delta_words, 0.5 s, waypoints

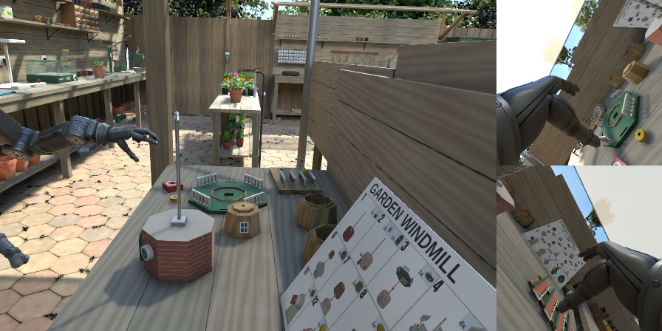R -318 291 368, 71 66 -23, 70 -68 21, 81, tips 12 -11 103, 20 89 104, 5 90 105, -8 34 55, -18 32 50. L -304 292 1018, 72 66 21, -69 68 24, 81, tips 12 11 103, 20 -89 104, 5 -89 105, -8 -34 55, -18 -33 50. Base. Camera 462, 1 31 95, 100 -4 0

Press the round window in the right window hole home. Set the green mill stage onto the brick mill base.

R right 1 away 2 tipaway 0i500500499m500500500r500500500l500500500 L right 2 down 2 away 2 tipaway 0t500500500m500500500r500500500l500500500 B547572454
